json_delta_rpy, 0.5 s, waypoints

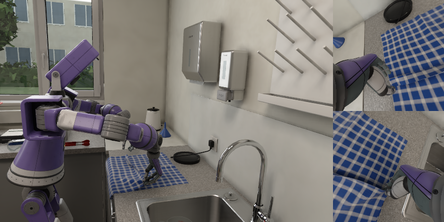R 439 -170 952, -60 8 -80, 79 -10 -60, 0, tips 14 43 124, 22 49 125, 7 51 126, -12 47 122. L 395 242 977, -37 -13 -92, -87 -30 39, 38, tips 15 -20 124, 21 -73 125, 4 -73 125, -12 -73 121. Camera 219 -1231 1524, 28 94 -19, 96 -28 4

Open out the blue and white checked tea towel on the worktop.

{"right": {"position": {"x": 3.2, "y": -1.6, "z": -9.1}, "rotation": {"roll": 0.7, "pitch": 5.0, "yaw": 3.5}, "thumb": {"thumb_x": 5.3, "thumb_y": 30.1, "thumb_z": -15.6}, "index": {"index_x": -3.0, "index_y": -17.3, "index_z": -8.9}, "middle": {"middle_x": -2.2, "middle_y": -11.2, "middle_z": -6.6}, "ring": {"ring_x": 0.0, "ring_y": 0.7, "ring_z": 0.0}}, "left": {"position": {"x": 6.3, "y": 0.6, "z": 36.0}, "rotation": {"roll": 1.9, "pitch": -6.2, "yaw": -6.7}, "thumb": {"thumb_x": 0.1, "thumb_y": 0.0, "thumb_z": 0.5}, "index": {"index_x": 0.1, "index_y": 0.0, "index_z": 0.0}, "middle": {"middle_x": -0.3, "middle_y": -0.6, "middle_z": -0.2}, "ring": {"ring_x": 0.1, "ring_y": 0.0, "ring_z": -0.1}}}
